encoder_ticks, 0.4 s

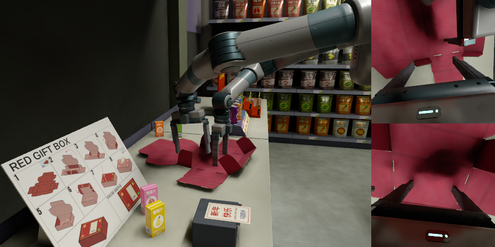R joints 68 10 -105 76 -108 68 -107, 592 1 15, 0 0 -100, -1 -100 0, 128. L joints 78 17 -108 62 96 -72 -47, 673 129 84, -15 1 -99, -99 4 15, 128. Torso joints 881. Base. Camera 258 1132 499, 39 -88 -27, -91 -40 -1
2825,2161,858,2908,820,2819,828,128,2937,2238,817,2759,3137,1233,1516,128,881,0,0,2048

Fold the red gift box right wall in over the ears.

2810,2156,852,2887,813,2805,819,128,2962,2305,797,2950,3109,1246,1638,127,880,0,0,2048
